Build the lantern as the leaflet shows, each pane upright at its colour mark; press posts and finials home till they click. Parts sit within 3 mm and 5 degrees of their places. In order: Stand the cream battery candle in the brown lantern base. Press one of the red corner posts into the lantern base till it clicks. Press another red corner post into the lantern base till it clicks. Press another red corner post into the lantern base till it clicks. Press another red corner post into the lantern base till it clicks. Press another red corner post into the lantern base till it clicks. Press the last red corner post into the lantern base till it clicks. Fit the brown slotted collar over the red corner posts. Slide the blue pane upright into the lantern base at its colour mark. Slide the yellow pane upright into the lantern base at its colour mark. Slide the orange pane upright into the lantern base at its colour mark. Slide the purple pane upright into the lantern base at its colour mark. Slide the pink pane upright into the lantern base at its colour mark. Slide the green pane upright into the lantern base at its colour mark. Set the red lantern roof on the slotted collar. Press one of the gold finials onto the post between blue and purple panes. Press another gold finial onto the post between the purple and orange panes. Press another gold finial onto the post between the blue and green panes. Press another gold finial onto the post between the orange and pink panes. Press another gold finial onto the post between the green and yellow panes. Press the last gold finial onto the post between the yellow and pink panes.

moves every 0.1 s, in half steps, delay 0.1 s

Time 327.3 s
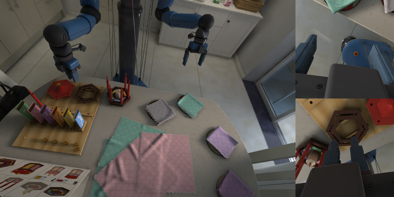C554 R426641371501600500412501547022e439597450 L590632417504597474401500484094e540598492

R398500463
R400500462
R401500464
R401500464
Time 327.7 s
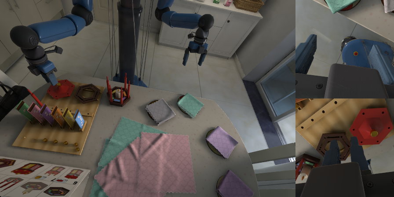C554 R404641363501600500412501547022e432594439 L590632417504597474401500484094e540598492

R405502465
R414504468
R438510478
R465516488
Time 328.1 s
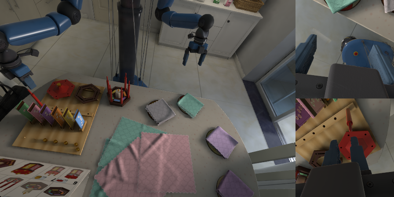C554 R383643355501600500412500547022e420587426 L589632417504597474401500484094e540598492

R486510496
R497502499
hold
hold
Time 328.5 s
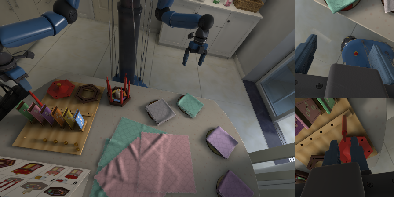C554 R381644354500600500412500547022e419586425 L590632417504597474401500484094e540598492

R500522500
R500546500500502500500
R500552500
R502544499
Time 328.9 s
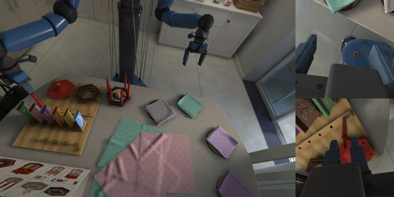C554 R381651354500600500412500548022e419586424 L590632417504597474401500484094e540598493

R502526499
R500508500
hold
R501498502500500500478
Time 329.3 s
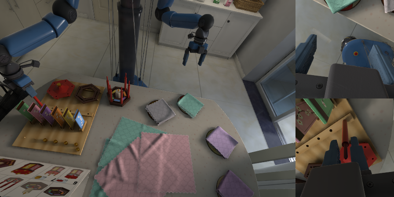C554 R381656354500600500412500548022e418585424 L590632417504597474401500484094e540598492

hold
R500500500
hold
hold
